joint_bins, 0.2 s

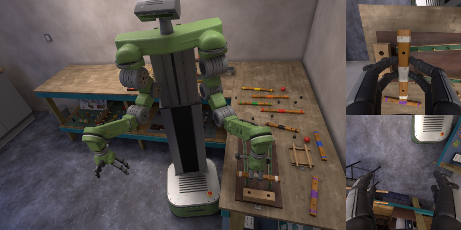R joints 28 -37 93 61 106 164 -12, 387 -361 145, 0 0 -100, 0 100 0, 126, tips 18 -74 147, 18 74 147, -18 74 147, -18 -74 147. L joints 16 -14 64 69 105 165 71, 461 309 98, 0 0 -100, -95 30 0, 18, tips 18 17 146, 18 -17 146, -18 -16 146, -18 18 146. Torso joints 737. Base. Camera 1013 55 955, -78 -8 -62, 2 99 -15

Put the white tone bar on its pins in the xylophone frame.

128 129 124 131 129 127 129 255 128 128 128 128 128 128 128 128 128 128 128 128 129 130 123 129 138 116 136 6 128 128 128 128 128 128 128 128 128 128 128 128 131 128 128 128
